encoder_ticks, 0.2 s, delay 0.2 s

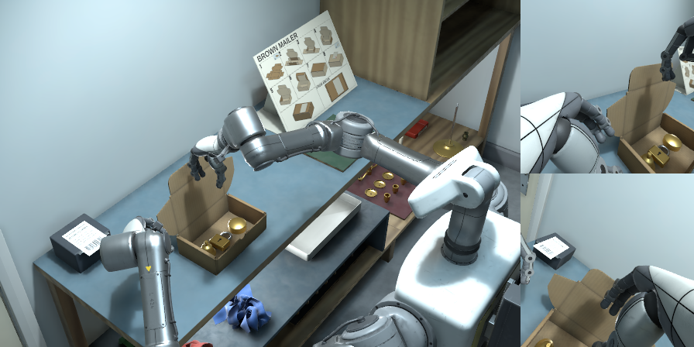R joints 84 28 -53 97 51 -101 73, 699 25 245, 2 0 -100, 100 3 2, 45, tips 14 20 134, 26 82 136, 7 81 135, -11 43 72. L joints 47 51 -21 101 84 -68 38, 699 198 163, -16 -61 -77, -95 30 -3, 40, tips 14 -22 134, 26 -79 135, 7 -79 135, -11 -43 71. Torso joints 620. Base. Camera -194 887 1289, 49 -59 -64, -78 -63 -2
3008,2367,1444,3152,2633,901,2875,45,14,20,134,26,82,136,7,81,135,-11,43,72,2584,2631,1812,3200,3001,1270,2483,40,14,-22,134,26,-79,135,7,-79,135,-11,-43,71,620,0,0,2048

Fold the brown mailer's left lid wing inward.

3108,2293,1441,2838,2689,984,2716,38,14,25,134,26,77,136,7,78,135,-11,43,71,2606,2565,1863,3002,3159,1255,2393,40,14,-23,134,26,-79,135,7,-79,135,-11,-44,70,620,0,0,2048
